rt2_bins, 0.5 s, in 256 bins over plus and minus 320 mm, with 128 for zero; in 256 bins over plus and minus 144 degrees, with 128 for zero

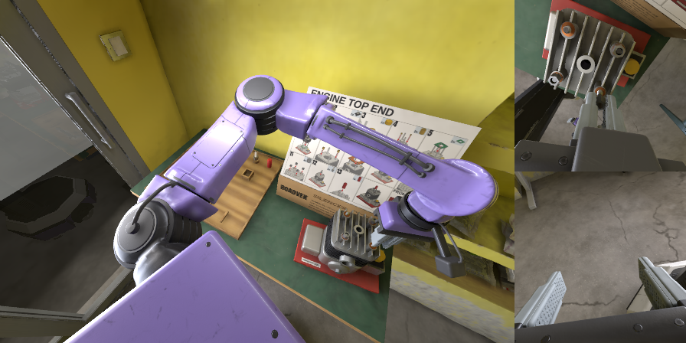R -101 -287 486, -82 0 -57, 0 100 0, 94. L 422 -17 1053, 0 1 -100, 60 -80 -1, 12. Base. Head 48 50. Camera 102 57 1489, 43 47 -77, 74 -68 0

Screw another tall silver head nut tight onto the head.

0 128 128 128 128 128 128 0 128 128 123 128 128 128 255 128 128 128 128 128
